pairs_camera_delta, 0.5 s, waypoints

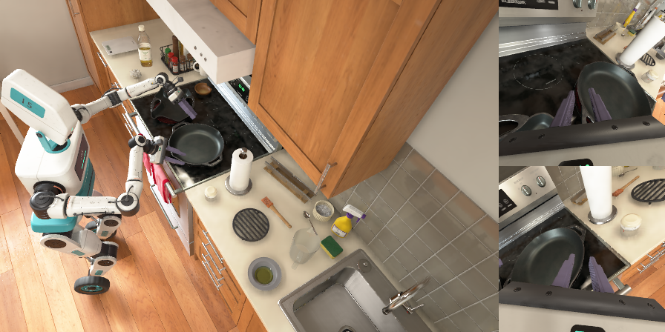R -342 -37 1737, 65 27 71, -12 96 -25, 36. L -316 -289 1939, 61 71 35, -2 46 -89, 36. Base. Camera 1473, 11 -61 -78

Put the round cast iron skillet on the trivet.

R: position x=+41 y=+27 z=+59 | L: position x=+37 y=+55 z=+36 rotation rx=+0.3 ry=+0.3 rz=+0.6 | base forward=+0 left=+0 turn_left=+0.0
